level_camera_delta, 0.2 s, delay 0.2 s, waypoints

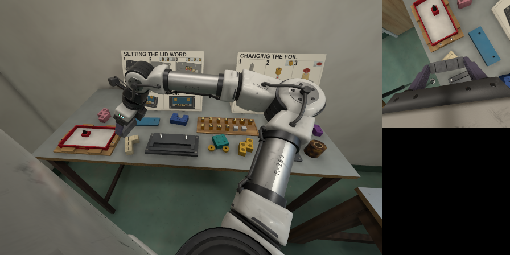R -237 369 401, -48 86 15, 30 0 95, 81. Base. Camera 510, 0 70 72, 100 0 0

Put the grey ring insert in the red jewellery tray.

R405508539500480501497 B500500500
